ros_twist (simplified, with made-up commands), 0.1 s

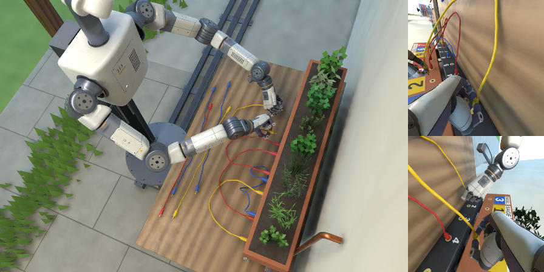R 705 69 137, 74 0 -67, 0 100 -1, 3, tips 17 34 106, 18 58 108, 7 45 63, -10 42 56, -22 42 51. L 699 251 33, 74 15 -66, -2 98 20, 3, tips 18 -33 106, 18 -58 108, 6 -45 62, -10 -43 56, -22 -42 51. Base. Camera 799 -553 1422, -26 35 -90, 91 40 -10

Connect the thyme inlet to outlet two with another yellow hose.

right_twist: {linear: {x: 0.012, y: -0.004, z: -0.005}, angular: {x: 0.00, y: 0.00, z: 0.00}}
right_gripper: {position: 0.000}
right_thumb: {thumb_x: 0.000, thumb_y: 0.000, thumb_z: 0.000}
right_index: {index_x: 0.000, index_y: 0.000, index_z: 0.000}
right_middle: {middle_x: 0.000, middle_y: 0.000, middle_z: 0.000}
right_ring: {ring_x: 0.000, ring_y: 0.000, ring_z: 0.000}
right_little: {little_x: 0.000, little_y: 0.000, little_z: 0.000}
left_twist: {linear: {x: 0.016, y: -0.003, z: -0.008}, angular: {x: 0.02, y: -0.03, z: -0.03}}
left_gripper: {position: 0.000}
left_thumb: {thumb_x: 0.000, thumb_y: 0.000, thumb_z: 0.000}
left_index: {index_x: 0.000, index_y: 0.000, index_z: 0.000}
left_middle: {middle_x: 0.000, middle_y: 0.000, middle_z: 0.000}
left_ring: {ring_x: 0.000, ring_y: 0.000, ring_z: 0.000}
left_little: {little_x: 0.000, little_y: 0.000, little_z: 0.000}
cmd_vel: {linear: {x: 0.000, y: 0.000}, angular: {z: 0.00}}
